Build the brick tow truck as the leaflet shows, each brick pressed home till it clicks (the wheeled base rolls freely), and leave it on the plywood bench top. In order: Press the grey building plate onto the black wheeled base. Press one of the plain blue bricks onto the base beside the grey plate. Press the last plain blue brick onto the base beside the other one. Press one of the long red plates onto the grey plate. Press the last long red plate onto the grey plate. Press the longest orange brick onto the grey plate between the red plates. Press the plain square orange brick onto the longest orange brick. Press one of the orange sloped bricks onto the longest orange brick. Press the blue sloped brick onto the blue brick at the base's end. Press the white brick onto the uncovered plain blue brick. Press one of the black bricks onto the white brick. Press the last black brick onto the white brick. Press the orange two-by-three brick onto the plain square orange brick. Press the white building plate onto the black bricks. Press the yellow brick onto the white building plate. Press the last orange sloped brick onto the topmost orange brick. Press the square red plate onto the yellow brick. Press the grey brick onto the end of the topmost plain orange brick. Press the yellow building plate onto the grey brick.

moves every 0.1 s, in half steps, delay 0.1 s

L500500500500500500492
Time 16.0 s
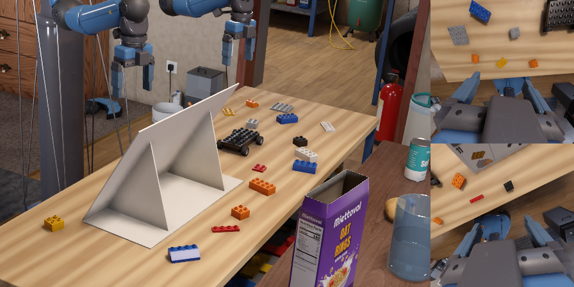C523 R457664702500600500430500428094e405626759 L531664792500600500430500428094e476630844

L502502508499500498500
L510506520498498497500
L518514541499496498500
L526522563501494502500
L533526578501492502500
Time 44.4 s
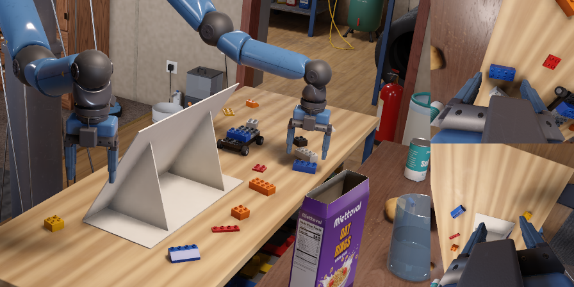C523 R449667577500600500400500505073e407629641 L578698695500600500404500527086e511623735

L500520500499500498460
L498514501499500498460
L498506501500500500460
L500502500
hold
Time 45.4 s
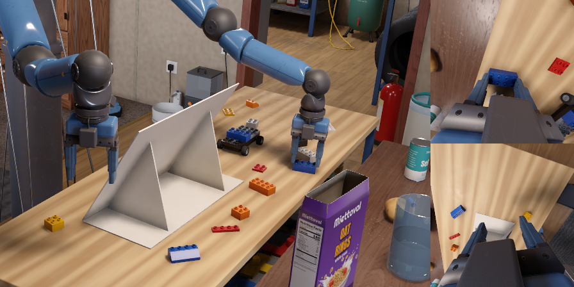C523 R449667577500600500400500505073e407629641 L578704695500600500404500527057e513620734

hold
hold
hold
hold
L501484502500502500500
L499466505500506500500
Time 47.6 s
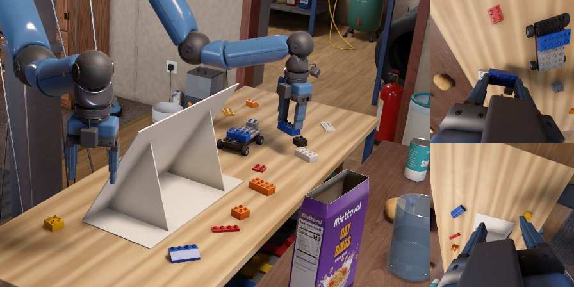C523 R450667577500600500400500505073e407629641 L567685718500600500443500582057e496643750

B507464527
B509455533
B510448539
B512442544
B513438547
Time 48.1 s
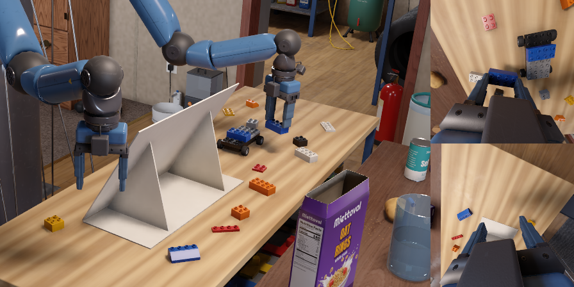C523 R457667566500600500400500494073e407629625 L557685719500600500434500575057e483643743

B513436549
B513436549
B514437548
B513439547
B512443544
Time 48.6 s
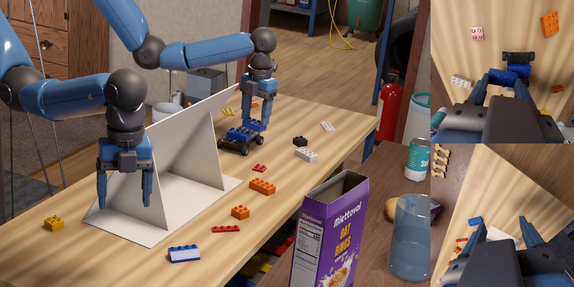C523 R470667550500600500403500476073e411629599 L541685719500600500421500562057e464643729

B510449539
B508457533
B506465527
B505474520
B503485512
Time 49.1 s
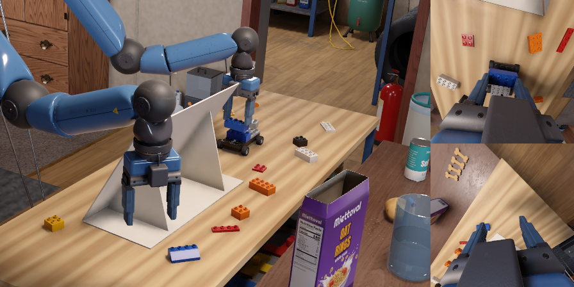C523 R483667539500600500407500462073e417629580 L529685717500600500414500550057e451643717

hold
hold
hold
hold
hold
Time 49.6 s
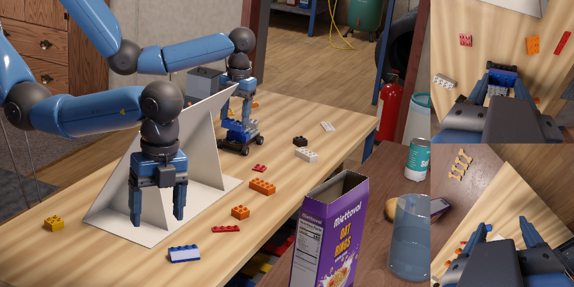C523 R485667539500600500408500460073e418629578 L528685718500600500412500548057e450643715

hold
hold
hold
hold
hold
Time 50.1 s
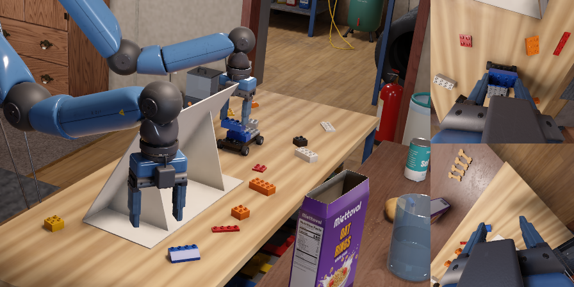C523 R485667538500600500408500460073e418629578 L528685717500600500412500548057e450643715

L503502498
L507506496
L505512497
L502516499
L500514500
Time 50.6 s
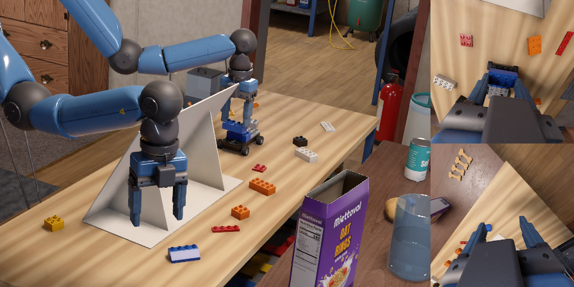C523 R485667539500600500408500460073e418629578 L529686717500600500412500548057e450642715

L498508501
L498504501
hold
hold
hold
hold
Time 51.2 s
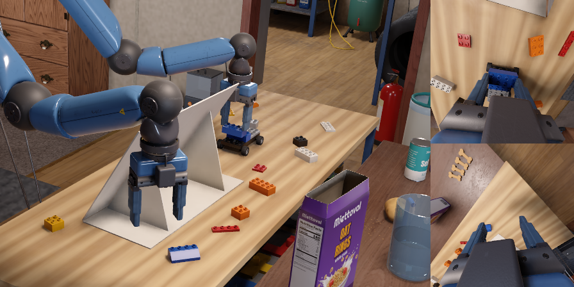C523 R485667539500600500408500460073e418629578 L529689717500600500412500548057e450642715

hold
hold
L499498498
hold
L499500498
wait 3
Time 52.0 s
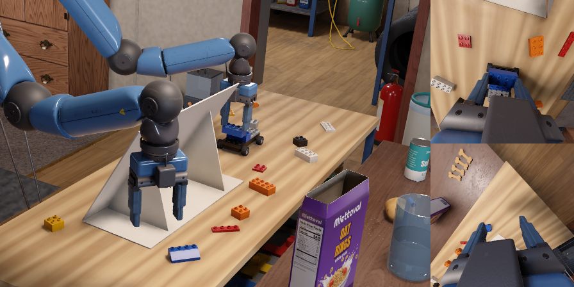C523 R485667539500600500408500460073e418629578 L529689717500600500412500548057e450642715

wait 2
L500500504
L498504508
L500512507
L499520503
L501520502
L501518502
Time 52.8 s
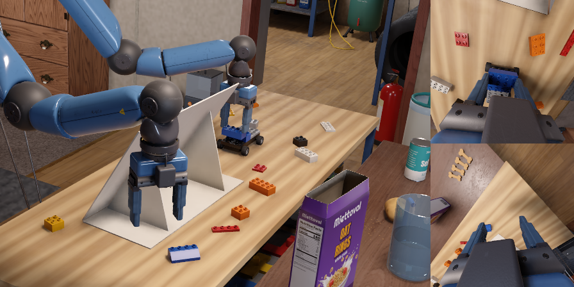C523 R485667539500600500408500460073e418629578 L529691718499600500412500548057e450643715

L499514503
L499508503
L500504500
L502504499
L500514500
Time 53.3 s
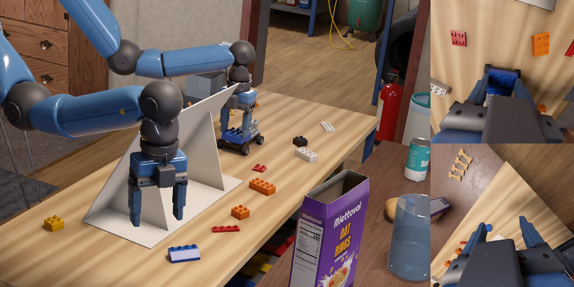C523 R485667539500600500408500460073e418629578 L529695718500600500412500548057e449643715

L496528500
L494540501499500503500
L494548501
L494546501
L494544501
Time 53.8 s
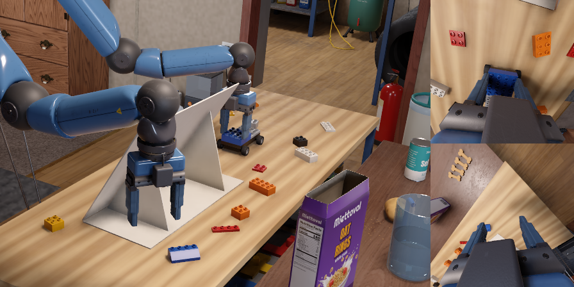C523 R484666538501600500408501460073e418629578 L529696718500600500412500548057e450642715

L497526502
L498508501499500503500
L498504501
hold
L497504499
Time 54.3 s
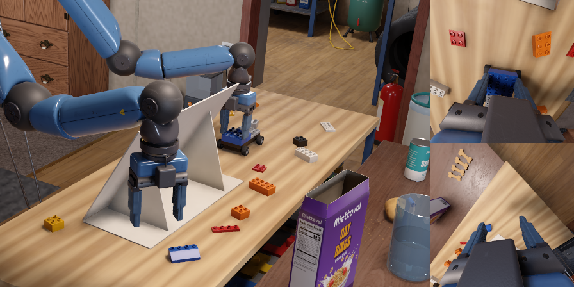C523 R485667539500600500408500460073e418630578 L529696719500600500412500548057e449643715

hold
hold
hold
hold
L499502503500500500510
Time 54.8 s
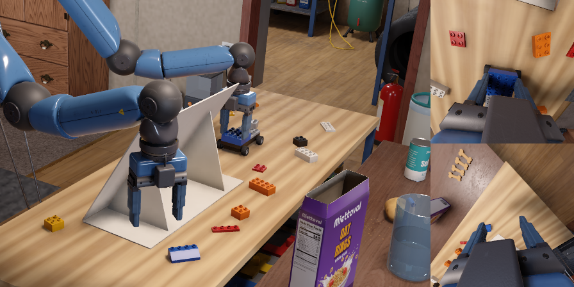C523 R485667539500600500408500460073e418629578 L529696718500600500413500548057e449643715

L499500503500500500507
hold
L500498500
hold
L500496500
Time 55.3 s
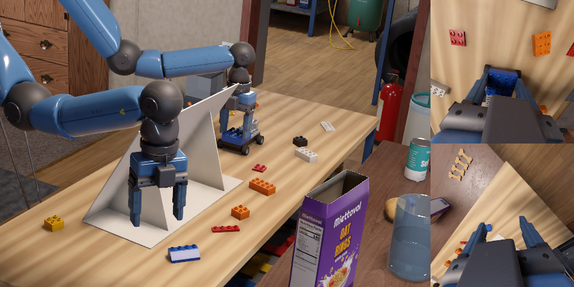C523 R485667539500600500408500460073e418629578 L529696719500600500413500548064e449643715

L498484501
L493470500
L467460496
L438462493500500500474
L414478493500502500500
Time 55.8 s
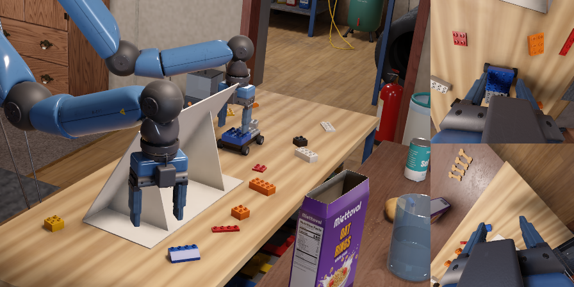C523 R485667539500600500408500460073e418629578 L526690718500600500413500548064e447644715

L400496493
L394506491500504496500
L394508491500504493500
L396508490500502493500
L402510491500502496500
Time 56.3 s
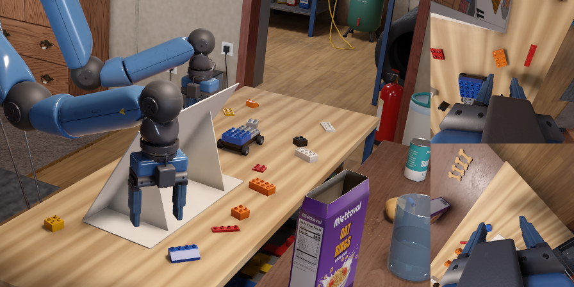C523 R485667539500600500408500460073e418629578 L500688716504600500414504551038e422656714

L421524494499502503500
L446540495501502509500
L471540499501500509500
L490530499500500507500
L497514499499500505500
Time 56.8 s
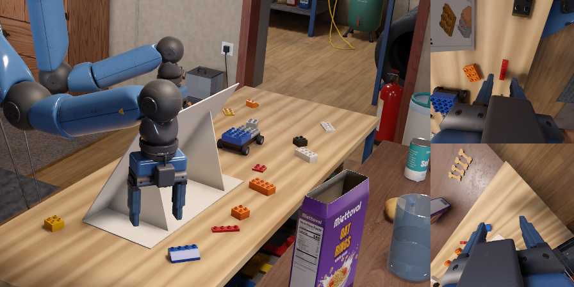C523 R485667539500600500408500460073e418629578 L482695715502600500414502552038e404660713

L500504500
hold
hold
L499518503
L499538503
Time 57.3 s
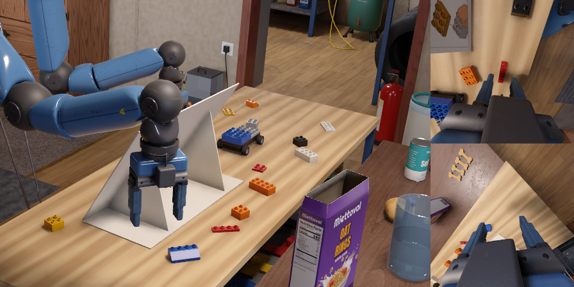C523 R485667539500600500408500460073e418629578 L481697715500600500414500552038e404660713

L499542503500498500500
L501536502500498500462
L500522500
L498508501
L498502501
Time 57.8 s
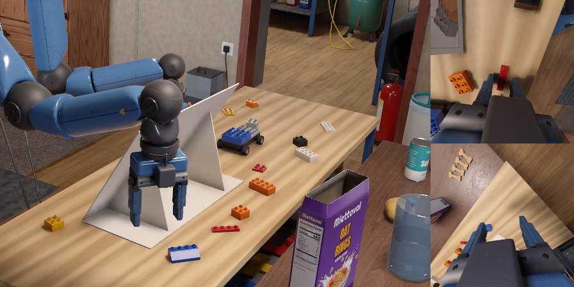C523 R485667539500600500408500460073e418629578 L482706715500600500414500551038e403660713

hold
hold
hold
hold
hold
L502482499
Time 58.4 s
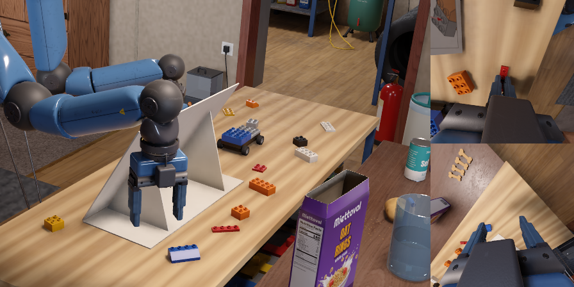C523 R485667539500600500408500460073e418629578 L482707715500600500414500551009e403660713

L508464502
L531452509
L560448518
L583456522
L595466527500498500500
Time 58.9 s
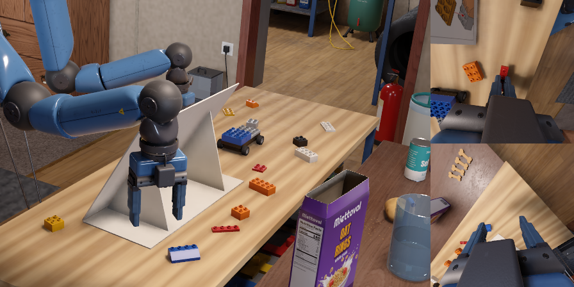C523 R485667539500600500408500460073e418629578 L488697717500600500414500551009e411659714

L599470529
L599470529502498499500
L599470529
L598470527
L598470527499498498500
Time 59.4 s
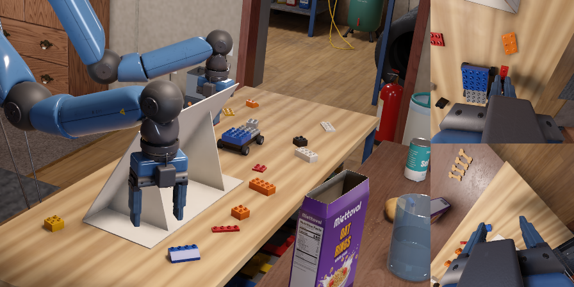C523 R485667539500600500408500460073e418629578 L515689725499600500413499550009e439649717

L595472527
L584476524
L569478522
L549484515
L530490508502498499500
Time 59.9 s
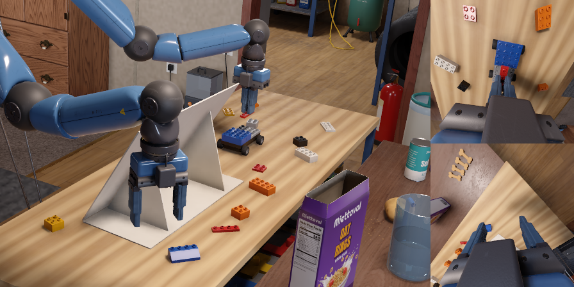C523 R485667539500600500408500460073e418629578 L540682732499600499413500549009e461632722

L513494502
L503496501
hold
hold
R500500500
R500510500e500510500 L499510498e498512501
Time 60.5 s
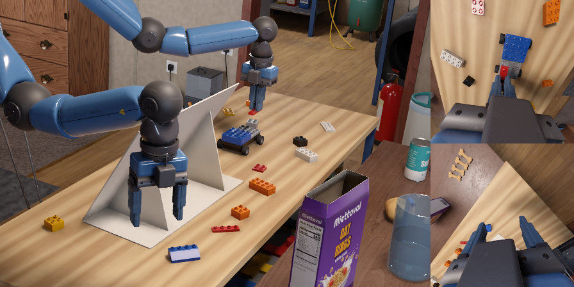C523 R485667539500600500408500460073e418629578 L544680733500600500412500548009e465628722

R500526500e500528500 L499526498e498528501
R498540501e500540500 L500540500e498542501
R500544500e500544500 L500544500e498544501
R500538500e500542500 L500540500e500542500
R500526500e500530500 L500526500e500530500
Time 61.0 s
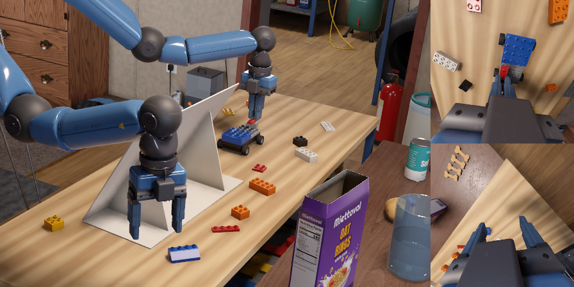C523 R485675539500600500408500460073e418637578 L544688733500600500412500548009e465636722

hold
hold
hold
hold
hold
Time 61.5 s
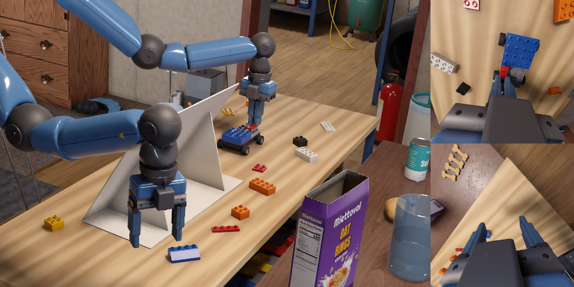C523 R485678539500600500408500460073e418641578 L544691733500600500412500548009e465640722

hold
hold
hold
L500502504
L502504508500502500500
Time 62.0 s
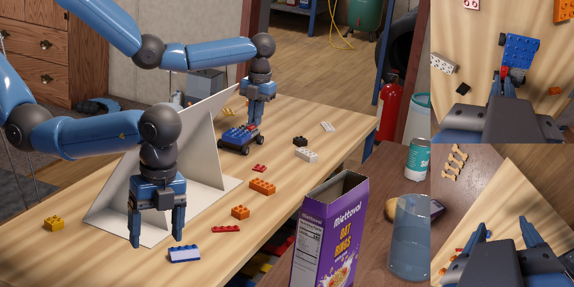C523 R485678539500600500408500460073e418641578 L544692733500600500412500548009e465640722

L503508505
L501514502
L499514498
L498512497
L498510497
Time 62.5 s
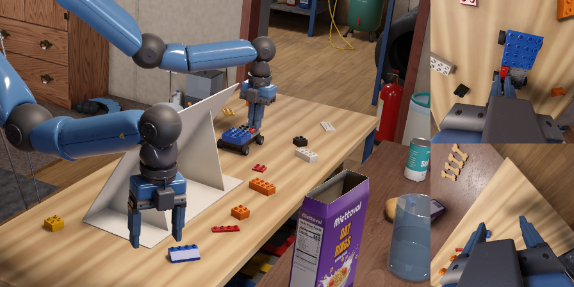C523 R485678539500600500408500460073e418641578 L544695733500600500413499549009e465639722

L497508499
L500504500
L502504499
L500512500
L498520501498500501500
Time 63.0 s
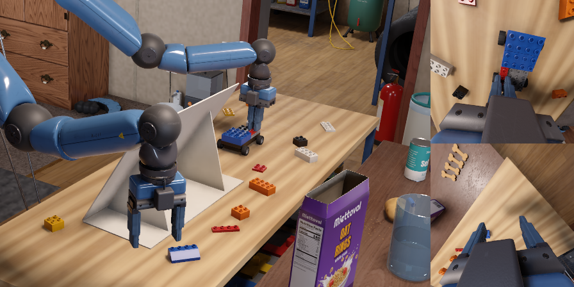C523 R485678539500600500408500460073e418641578 L544696733500600500413499549009e465639722

L496532500
L496536500499500503500
L496534500
L496532500
L498520501
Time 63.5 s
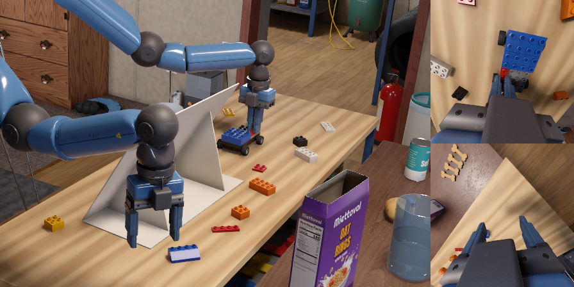C523 R484678538501600500408501460073e418641578 L544697733500600500413500549009e465639723

L499508503501500502500
L500506500
hold
L497506499
hold
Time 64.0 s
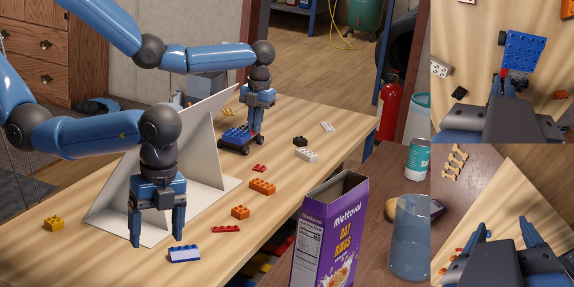C523 R485678539500600500408500460073e419641578 L544697733500600500413500549009e465640722

hold
hold
hold
hold
hold
